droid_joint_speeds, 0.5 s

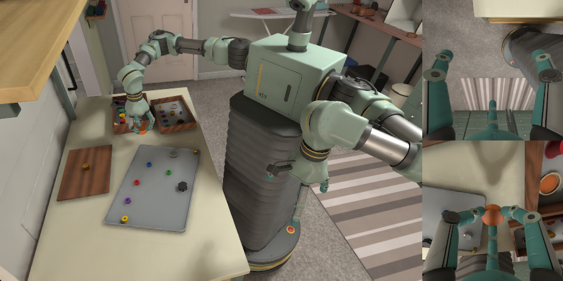R joints 83 72 -91 108 -126 101 -14, 426 -411 89, 0 0 -100, -94 -34 0, 33, tips 0 -24 146, 21 12 146, -22 13 146. L joints 102 60 -82 129 -117 124 -62, 363 269 240, 0 0 -100, 0 -100 0, 142, tips 0 82 147, 71 -41 147, -71 -41 147. Torso joints 391. Base. Camera 802 389 764, -53 -53 -66, -72 69 3

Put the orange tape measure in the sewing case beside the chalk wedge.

[-0.08, 0.34, 0.03, -0.24, 0.09, -0.10, -0.09, 0.87, 0.000, 0.000, 0.000, 0.000, 0.000, 0.000, 0.000, 0.000, 0.000, 0.00, 0.00, 0.00, -0.01, 0.00, 0.00, 0.00, 0.00, 0.000, 0.000, 0.000, 0.000, 0.000, 0.000, 0.000, 0.000, 0.000, 0.000, 0.000, 0.000, 0.000]
